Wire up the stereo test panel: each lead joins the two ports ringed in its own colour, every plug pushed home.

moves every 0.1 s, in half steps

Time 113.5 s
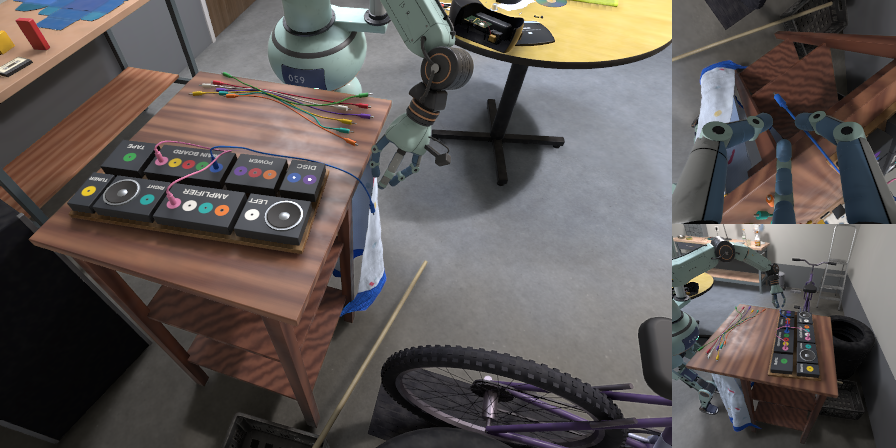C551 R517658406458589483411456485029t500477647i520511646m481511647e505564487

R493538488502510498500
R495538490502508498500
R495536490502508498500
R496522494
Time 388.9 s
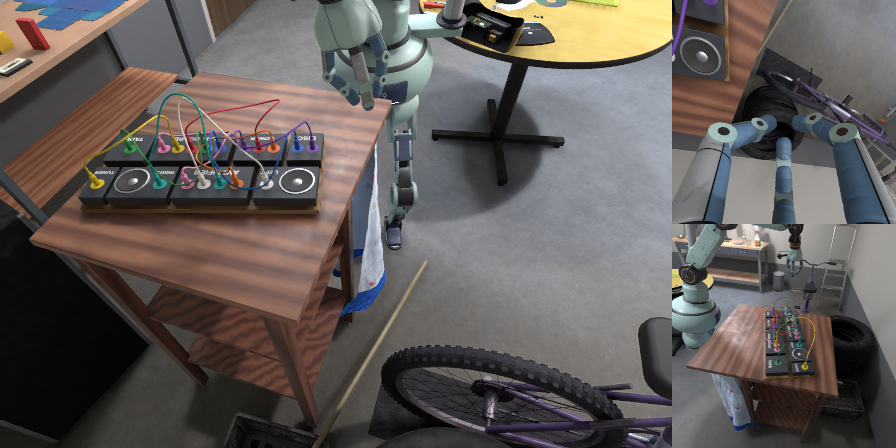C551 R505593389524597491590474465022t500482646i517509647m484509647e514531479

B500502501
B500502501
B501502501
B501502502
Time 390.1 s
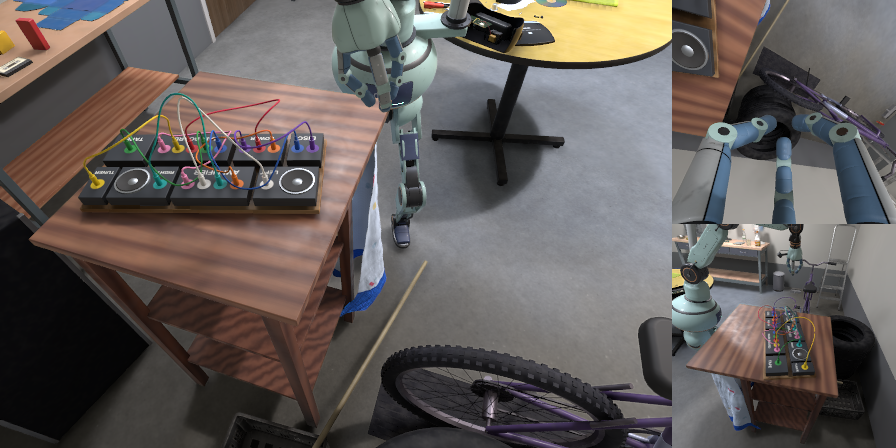C551 R512593387524597491591475467022t500482646i517509647m484509647e519531477

B501505503
B501505503
B501505503
B502505503
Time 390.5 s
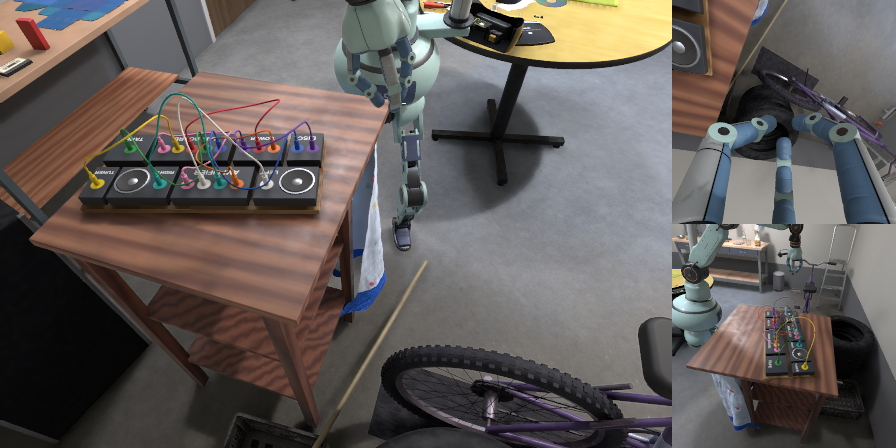C551 R515593387524597491591474468022t500482646i517509647m484509647e521531477

B502505503
B501505503
B501505503
B502505504
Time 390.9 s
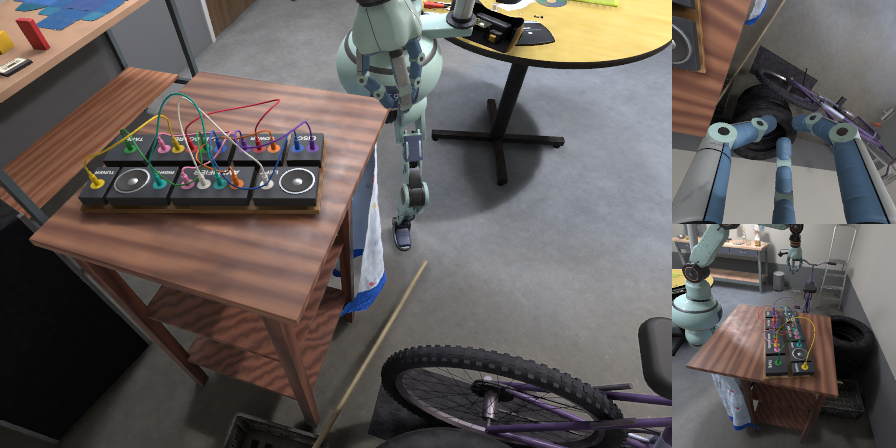C551 R519593386524597492591474468022t500482646i517509647m484509647e524531476

B502505504
B501505503
B501505503
B501505503
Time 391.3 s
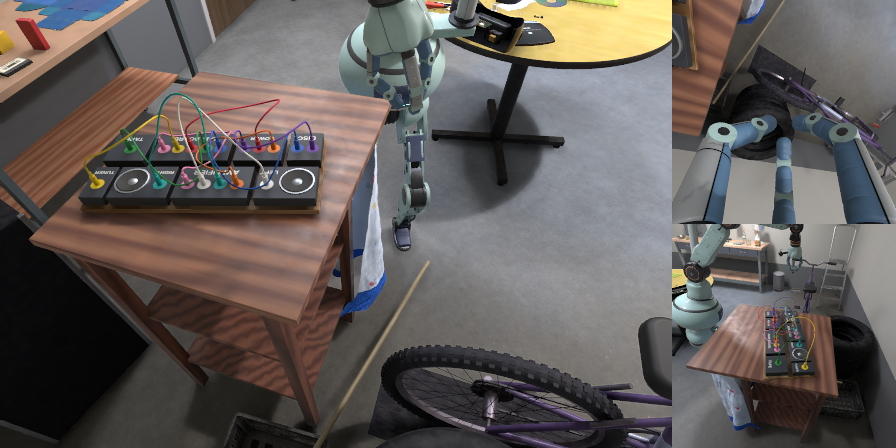C551 R523593385524597492592475469022t500482646i517509647m484509647e527531475

B502505503
B502505503
B501504503
B501504503
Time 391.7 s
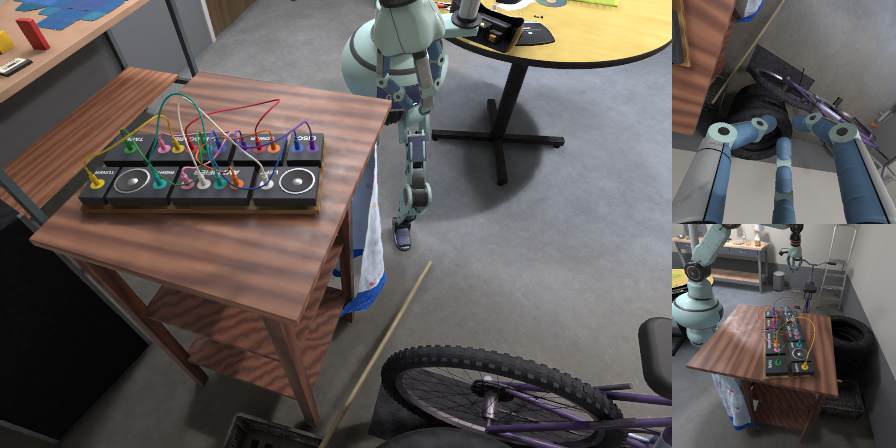C551 R526593385524597492592475470022t500482646i517509647m484509647e530531475

B501504503
B501504503
B501504502
B501504502
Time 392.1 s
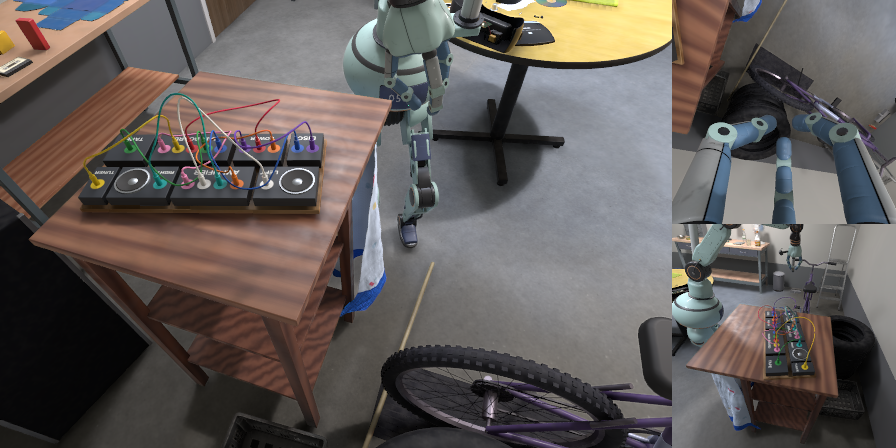C551 R529593384524597492592475471022t500482646i517509647m484509647e532531474

B501503502
B501503502
B501503502
B501503502
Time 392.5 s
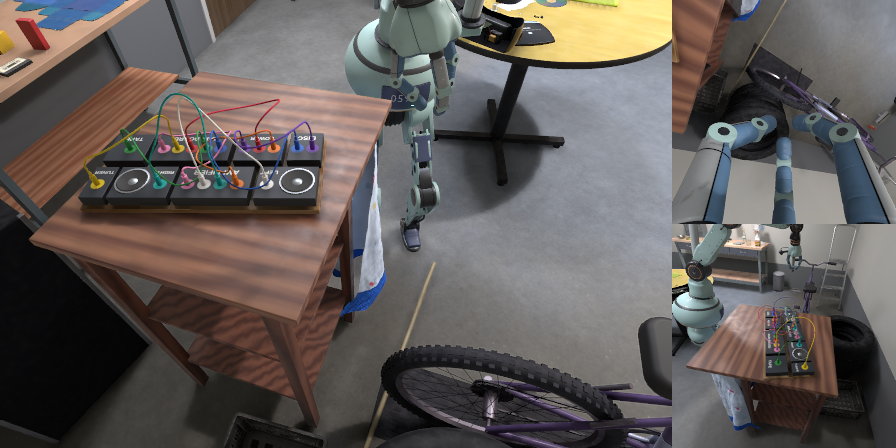C551 R532593384524597492592474472022t500482646i517509647m484509647e534531474

hold
B500502501
hold
B501501501
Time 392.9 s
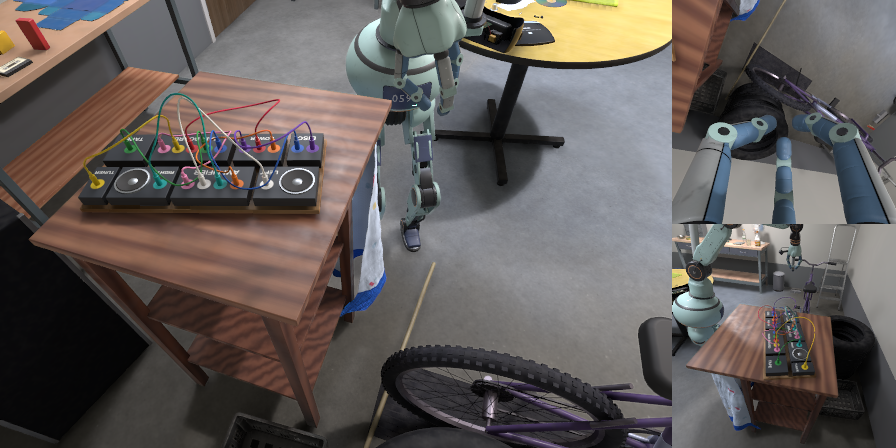C551 R533593384524597493593474472022t500482646i517509647m484509647e535531474

hold
hold
B500502501
B501507504
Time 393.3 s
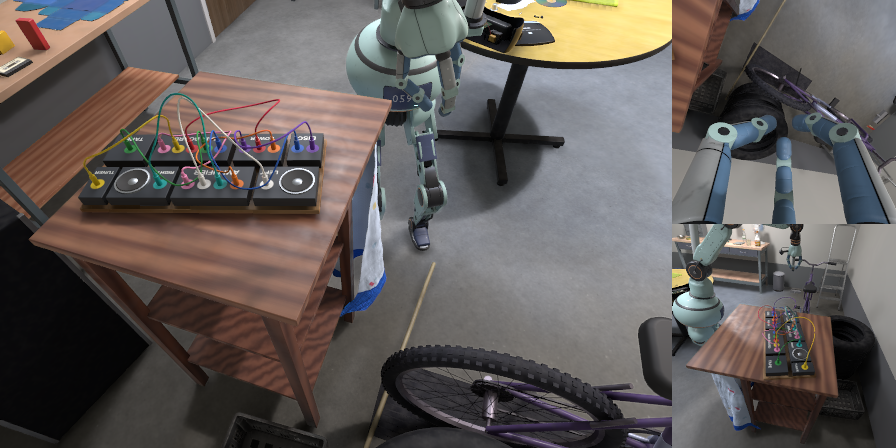C551 R533593383524597493593474472022t500482646i517509647m484509647e535531474

B504514509
B506522514
B508528517
B508530518
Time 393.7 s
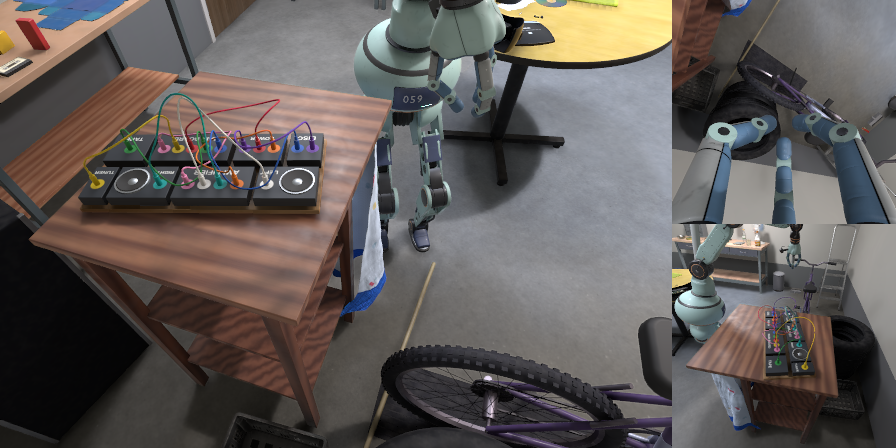C551 R548593382525597494594474476022t500482646i517509647m484509647e546531472

B508529518
B507525517
B506520513
B503513508
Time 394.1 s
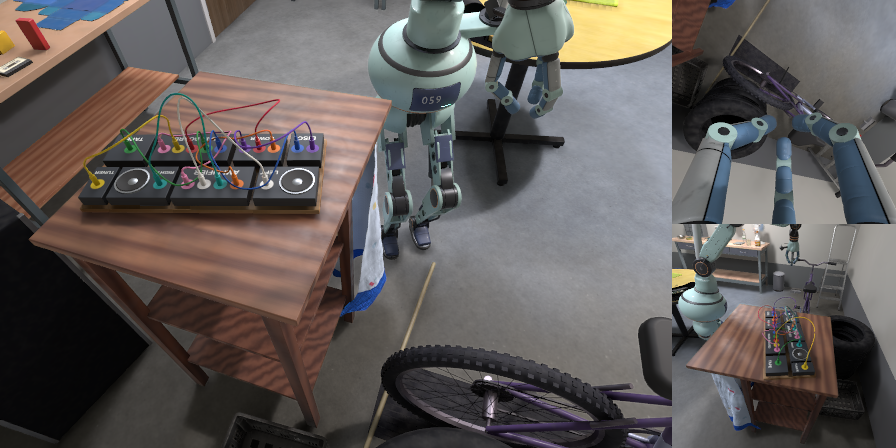C551 R567593380525597495595475480022t500482646i517509647m484509647e560531470

hold
hold
hold
hold
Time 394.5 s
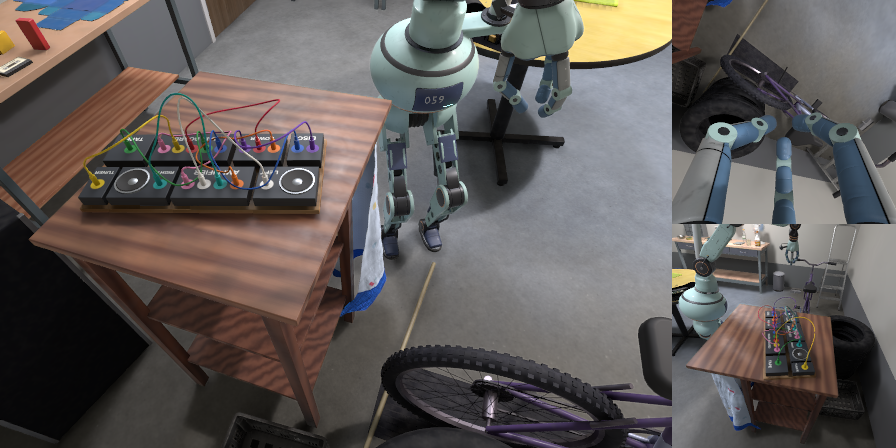C551 R568593380525597495595474481022t500482646i517509647m484509647e562531470

hold
hold
hold
hold
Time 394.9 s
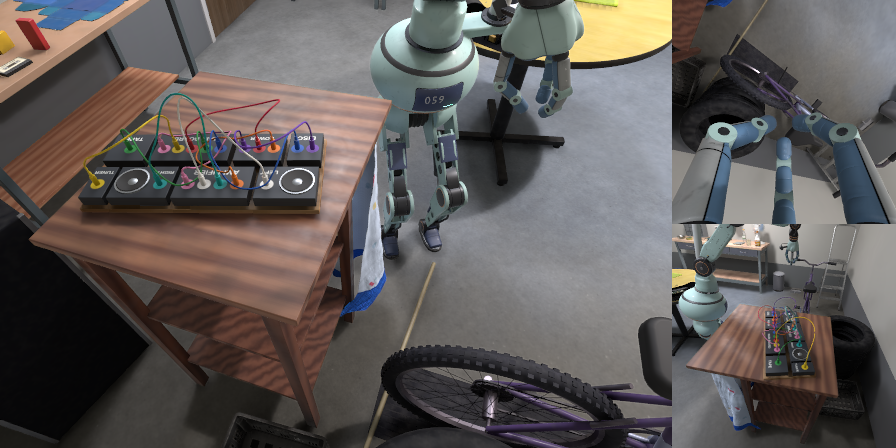C551 R569593380525597495595474481022t500482646i517509647m484509647e562531470

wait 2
R500506500
R500518500e500518500
R500528500e500534500
R500534502e500544500
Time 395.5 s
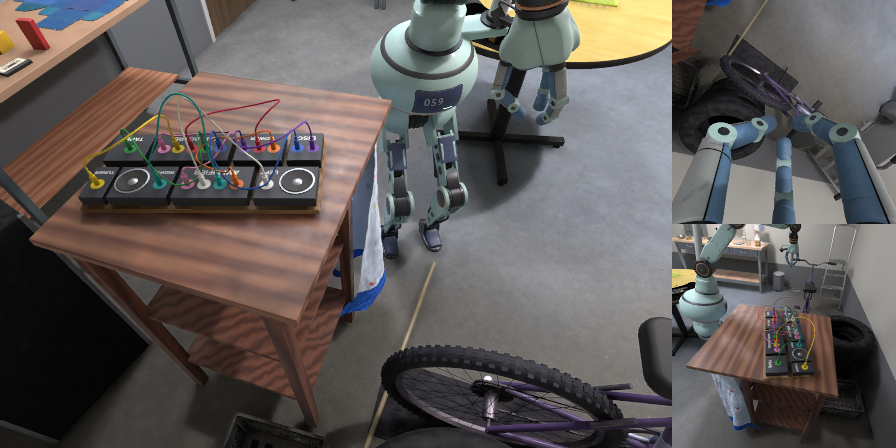C551 R569597380525597495595475481022t500482646i517509647m484509647e562535470

R500538502e500544500
R500550500e500544500
R500554498e500544498
R500546498e500542498
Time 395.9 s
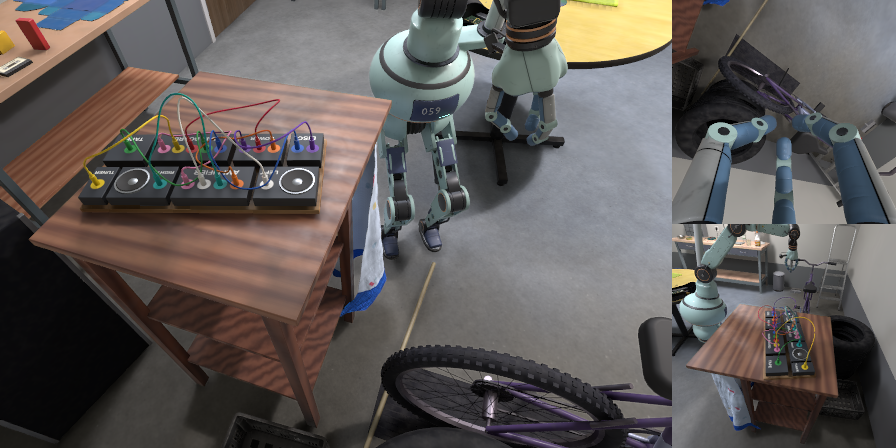C551 R569608380525597495595475481022t500482646i517509647m484509647e562544470

R500542500e500542498
R500544500e500542498
R500544500e500540498
R500542500e500540498
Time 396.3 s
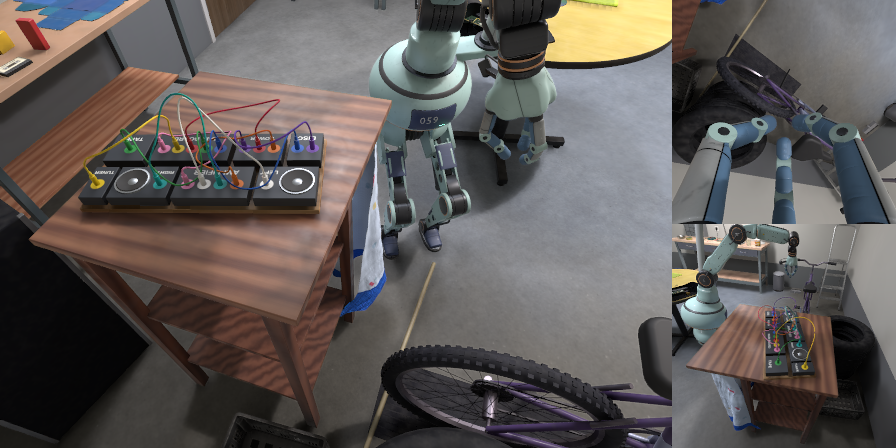C551 R569617380525597495595475481022t500482646i517509647m484509647e562554470

R500542500e502542498
R500544498e502544496
R500544498e502542496
R500544500e502540498
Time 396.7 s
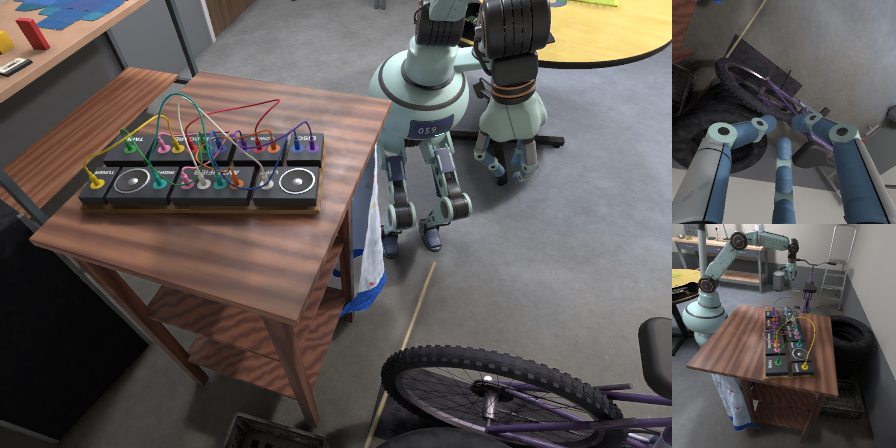C551 R569627380525597495595475481022t500482646i517509647m484509647e562563469

R500542500e502540498
R500542500e502542496
R500542500e502542498
R500544500e502540498
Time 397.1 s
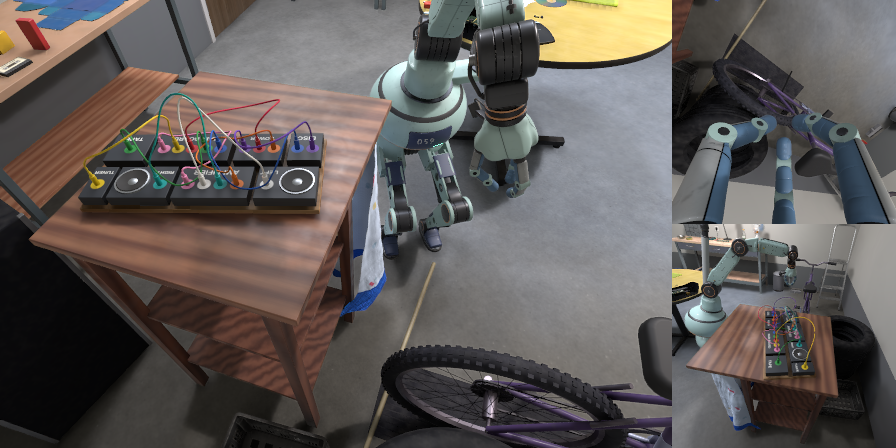C551 R569636380525597495595475481022t500482646i517509647m484509647e563572469

R500542500e502538498
R500538500e502536498
R500536500e502534500
R500536502e502532500
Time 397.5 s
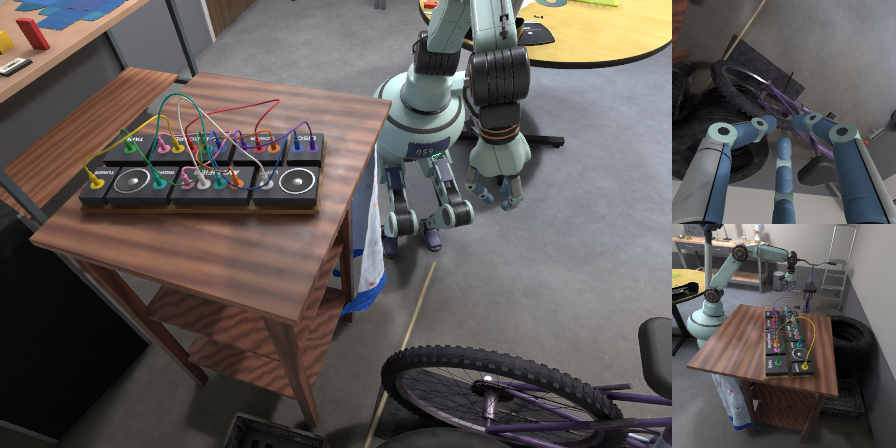C551 R569644380525597495595475481022t500482646i517509647m484509647e564580469

R500528502e502530502
R500520502e502524500
R500514500
R500506500
